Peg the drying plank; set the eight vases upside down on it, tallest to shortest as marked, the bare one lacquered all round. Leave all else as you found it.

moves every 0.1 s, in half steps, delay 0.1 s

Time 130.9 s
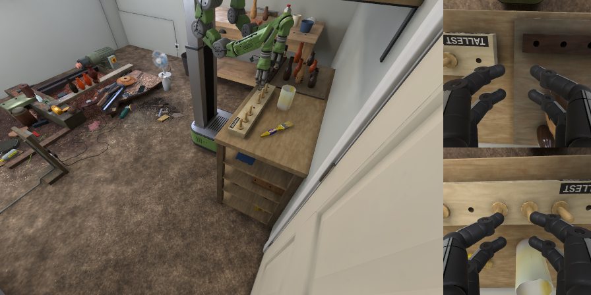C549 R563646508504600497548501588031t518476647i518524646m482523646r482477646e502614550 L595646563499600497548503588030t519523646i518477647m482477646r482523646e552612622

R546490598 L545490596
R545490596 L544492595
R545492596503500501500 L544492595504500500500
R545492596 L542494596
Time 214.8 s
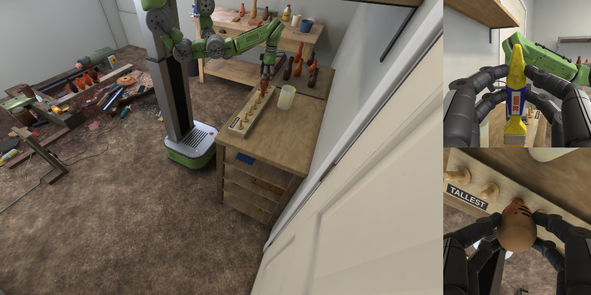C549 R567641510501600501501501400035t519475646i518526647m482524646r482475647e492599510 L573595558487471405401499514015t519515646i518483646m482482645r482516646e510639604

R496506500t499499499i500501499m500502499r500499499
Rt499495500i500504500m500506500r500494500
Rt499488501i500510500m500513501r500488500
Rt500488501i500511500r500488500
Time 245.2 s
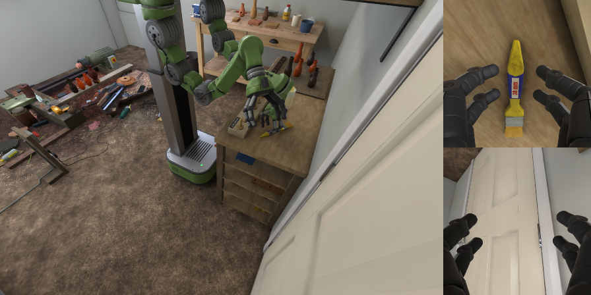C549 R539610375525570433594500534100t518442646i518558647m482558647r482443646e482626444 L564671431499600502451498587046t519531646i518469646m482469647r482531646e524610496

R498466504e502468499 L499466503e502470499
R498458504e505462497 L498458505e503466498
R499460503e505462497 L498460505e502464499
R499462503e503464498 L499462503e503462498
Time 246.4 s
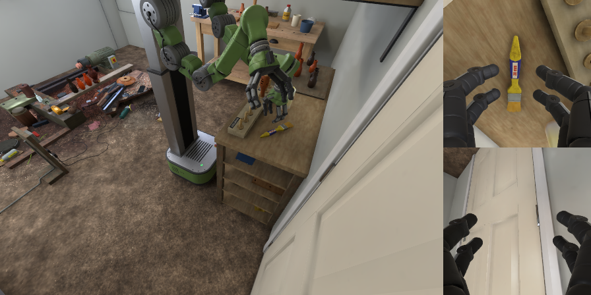C549 R539589375525570433594500534100t518442646i518558647m482558647r482443646e482605444 L564650431499600502451498587046t519531646i518469646m482469647r482531646e524591496

R499468503e503468498 L498468505e502468499
R499468503e503470498 L498468505e502468499
R498466504e503468498 L498468504e502466499
R498466505e502466499 L499466503e503464498
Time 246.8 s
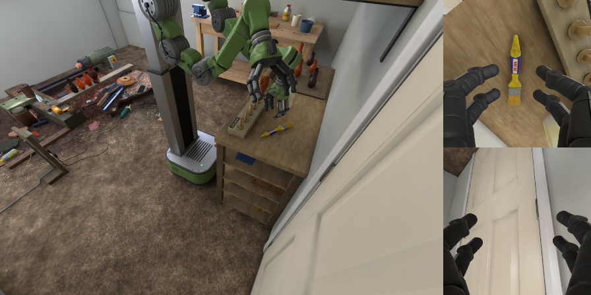C549 R539583375525570433594500534100t518442646i518558647m482558647r482443646e482599444 L564643431499600502451498587046t519531646i518469646m482469647r482531646e524585496

R498468504e502468499 L499468503e503466498
R499470503e502470499 L499470503e502468499
R499476503e500474500 L498476504e502470499
R500486504e498482501 L498486504e501474502
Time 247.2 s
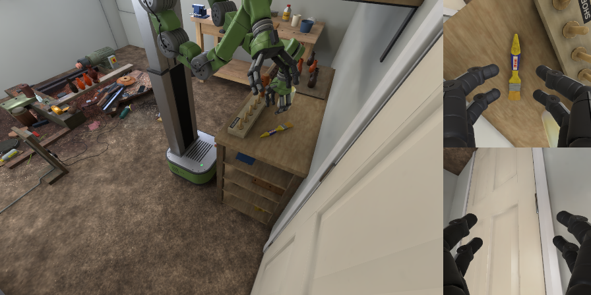C549 R539576375525570433594500534100t518442646i518558647m482558647r482443646e482592444 L564636431499600502451498587046t519531646i518469646m482469647r482531646e524578496

L498496505e500486500
Le502496499
hold
hold
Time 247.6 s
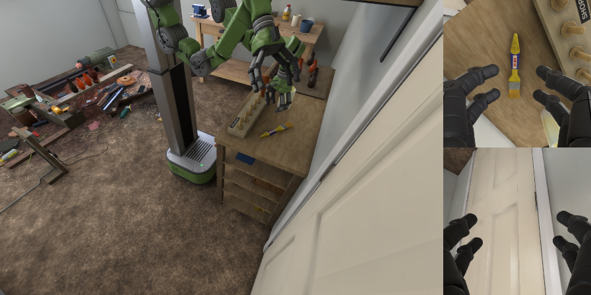C549 R539575375525570433594500534100t518442646i518558647m482558647r482443646e482590444 L564635431499600502451498587046t519531646i518469646m482469647r482531646e524575496

hold
B500504500
B500512500
B500523500
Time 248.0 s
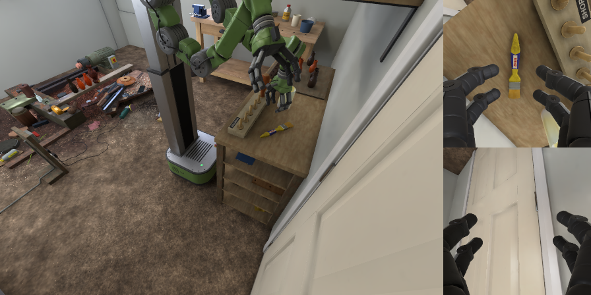C549 R540575375525570433594500534100t518442646i518558647m482558647r482443646e482590445 L564635431499600502451498587046t519531646i518469646m482469647r482531646e524575497

B500533500
B500542500
B500550500
B500556500
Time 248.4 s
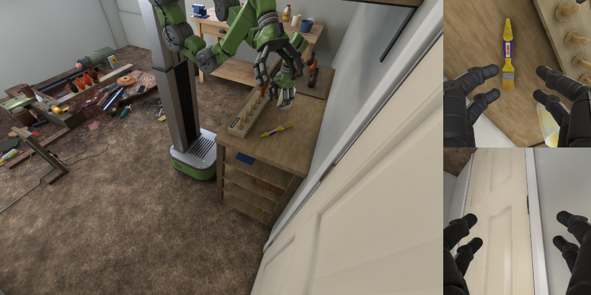C549 R546575387525570433594500534100t518442646i518558647m482558647r482443646e489590457 L571635442499600502451498587046t519531646i518469646m482469647r482531646e531575509

R497498502 B500560500
B499563500
B499564500
B500563500
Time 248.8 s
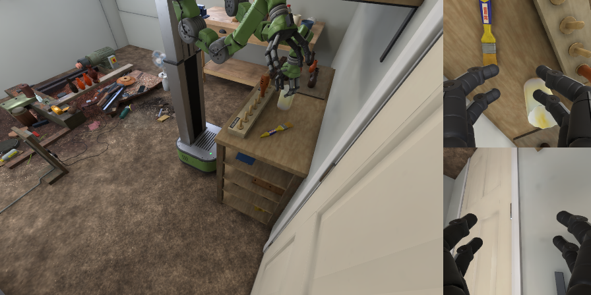C549 R559575410525570433594500534100t518442646i518558647m482558647r482443646e501590479 L584635466499600502451498587046t519531646i518469646m482469647r482531646e544575531

B500561500
B500557500
B500551500
B500544500
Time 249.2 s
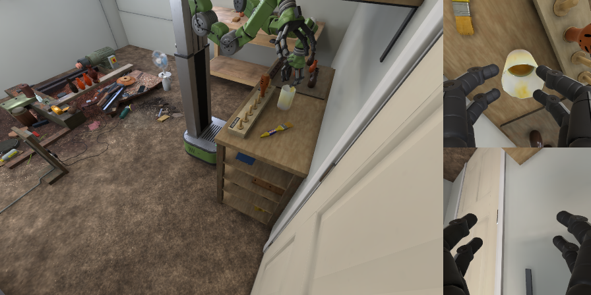C549 R572575434525569432594500534100t518442646i518558647m482558647r482443646e514590502 L597635490499600501451498587046t519531646i518469646m482469647r482531646e557575554

B499536500
B500527500
B500517500
hold
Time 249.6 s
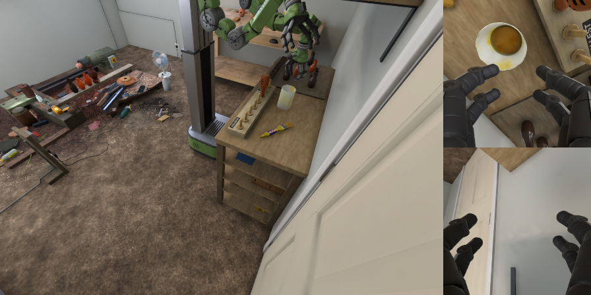C549 R580574449525569432594500534100t518442646i518558647m482558647r482443646e522590517 L605635504499600501451498587046t519531646i518469646m482469647r482531646e565575569

hold
hold
hold
hold
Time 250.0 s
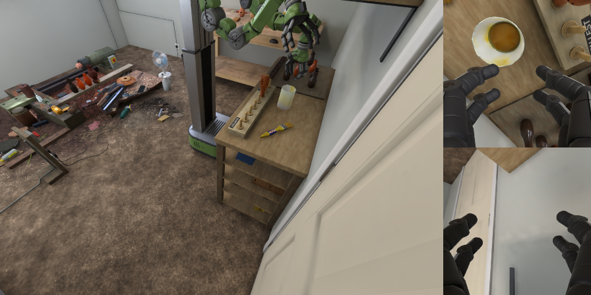C549 R580575449525570433594500534100t518442646i518558647m482558647r482443646e523590518 L606635505499600502451498587046t519531646i518469646m482469647r482531646e565575570

hold
hold
hold
hold
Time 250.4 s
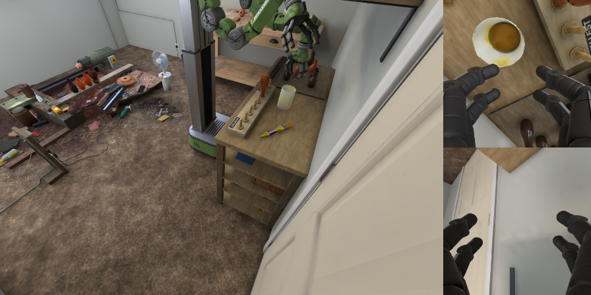C549 R581575450525570432594500534100t518442646i518558647m482558647r482443646e523590518 L606635505499600502451498587046t519531646i518469646m482469647r482531646e566575570

hold
R497502506504502500500t500506500i500495500m500494500r500506500 L501498506t500506500i500494500m500494500r500506500
R497506515512504500500t500512500i500489500m500489500r500512500 L507496512t500508500i500492500m500493500r500508500
R495512524519508501500t500512500i500488500m500488500r500513500 L514494520
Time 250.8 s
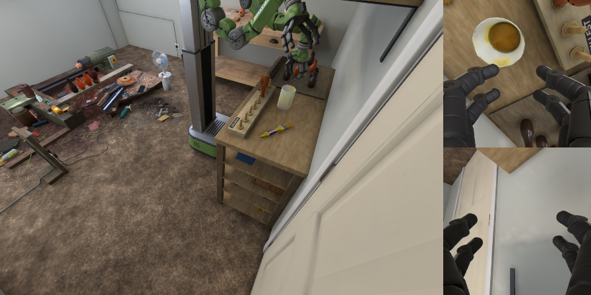C549 R580575449524570433594499534098t518443646i518557647m482557647r482444646e523590518 L606635505499600502451498587048t519532646i518468646m482468647r482531646e566575570

R493516529523510501500i500488500m500488500r500512500 L517494525
R493520532528512500500t500504500i500488500m500488500r500512500 L519494526m500498500
R491522533532514500500t500503500i500490500m500490500r500505500 L523492528
R489524534535514501500t500506500i500495500m500495500r500505500 L527492535
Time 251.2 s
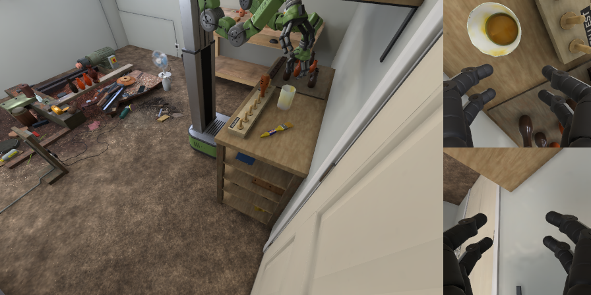C549 R579579455520581445596495526071t518455646i518542647m482542647r482459646e523585518 L610634509499600502451498587061t519539646i518462646m482462647r482538646e567576573

R490526535535514501500t500507500i500496500m500497500r500503500 L531492538
R490526535535514501500t500505500i500498500 L534490540
R490526535535514501500t500501500r500501500 L535492542
R493526536534514499500t500507499i500488498m500488498r500512498 L536494544
